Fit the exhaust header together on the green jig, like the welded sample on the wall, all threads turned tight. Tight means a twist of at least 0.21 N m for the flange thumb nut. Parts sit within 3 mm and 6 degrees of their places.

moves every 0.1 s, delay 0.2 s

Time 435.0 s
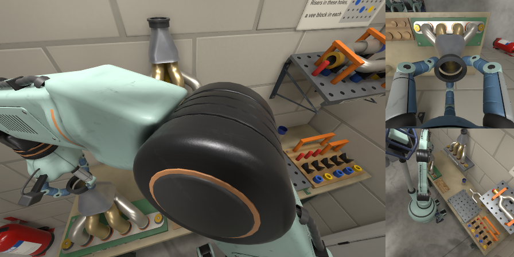C545 R422599293499600498404499528050t500468646i530517646m472517646e506527267 E486545

R501506498501500500500
R501503496i482492494m516492494
R501501495501500500500
R501501495502500500500
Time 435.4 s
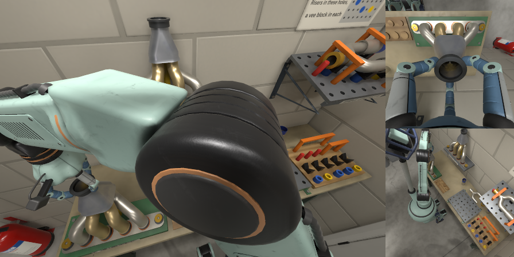C545 R423602292498600499404498528050t500468646i530518646m472517646e506527267 E486545

R501501496
R501500497
hold
Rt500510497i484489494
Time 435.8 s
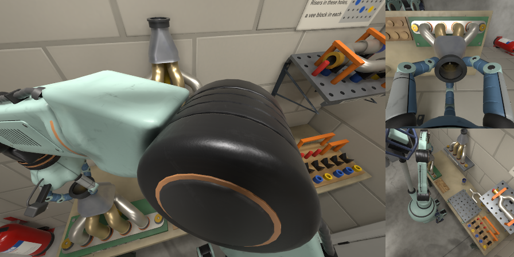C545 R423602290498600501404498528050t500469646i529519646m471517646e507526266 E486545

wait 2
Rt500505499i492495498m509496498
Rt500501500i499500500m500500501
Rt500498500i502501500m498501500
Rt500496500i503502500m497502500
Rt500488500i509504500m492504499
Rt500482500i515507500m485508499
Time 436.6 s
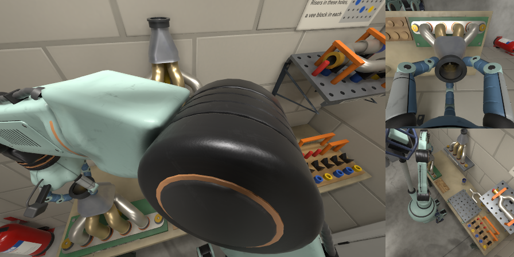C545 R423602290498600501404498528055t500467646i530520646m468519647e507526266 E486545

Ri512505500m485508499
Rm488507499
R500500500i503501500m498502500
Rm503499500
